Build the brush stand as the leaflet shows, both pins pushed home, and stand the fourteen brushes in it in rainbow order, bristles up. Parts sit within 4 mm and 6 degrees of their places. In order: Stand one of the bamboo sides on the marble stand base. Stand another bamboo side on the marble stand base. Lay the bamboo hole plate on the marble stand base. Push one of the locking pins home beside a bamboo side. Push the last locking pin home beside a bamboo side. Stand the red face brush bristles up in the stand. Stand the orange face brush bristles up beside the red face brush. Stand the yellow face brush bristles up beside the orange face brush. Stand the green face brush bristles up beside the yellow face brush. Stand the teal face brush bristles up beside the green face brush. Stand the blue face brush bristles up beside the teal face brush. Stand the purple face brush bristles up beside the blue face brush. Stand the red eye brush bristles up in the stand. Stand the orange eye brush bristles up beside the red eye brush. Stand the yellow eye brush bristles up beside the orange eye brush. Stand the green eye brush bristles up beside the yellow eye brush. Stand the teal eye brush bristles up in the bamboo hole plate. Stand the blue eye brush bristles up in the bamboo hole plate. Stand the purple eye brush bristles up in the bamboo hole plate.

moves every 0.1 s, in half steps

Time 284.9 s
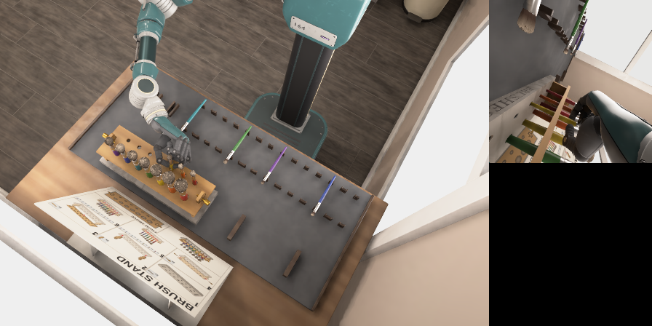C568 R465744343485527405599499484000t517534606i519555608m507544568r490541561l479540555e452722472

R503510501t500501500r500500499
R503506501t500499500i500501500r500500501
Rt500498500r500500501
R502500499t500498500i500502499
Rt500497500i500503499
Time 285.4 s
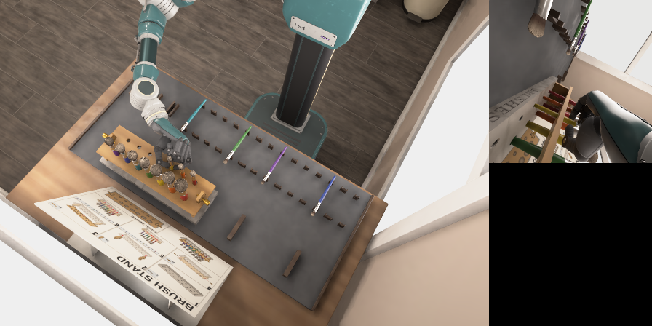C568 R465746343485527405599499484003t517533606i519557608m507544568r491541562l479540555e453723472

Rt500496500i499506500m500500501l500500501
Rt500498500m500500502r500500502l500500502
Ri499504500m500500504l500499503
Rm499500504r500500502
R504498507r500500502
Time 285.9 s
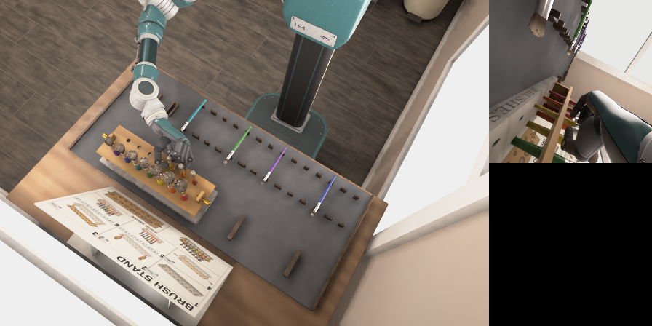C568 R465746343485527405599499484009t517530606i518564607m507544572r491541564l478539558e453723472

R506496517m500500502l500500501e508508516
R506492532t500501500r500500502e508508531
R510484547m500500501l501500501e503492547
R518476553506502498500
R532472546518504492500
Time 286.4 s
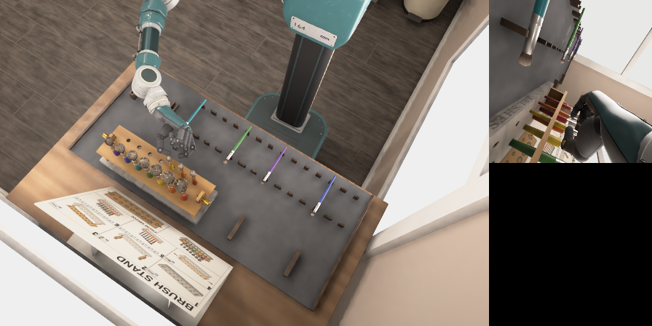C568 R467743353485528405599499484008t517530606i518564607m506543574r491541566l479539559e453720481

R541474535530504488500
R544476523535506486500
R542482518535508486500
R539488514535508486500
R538494512537508485500
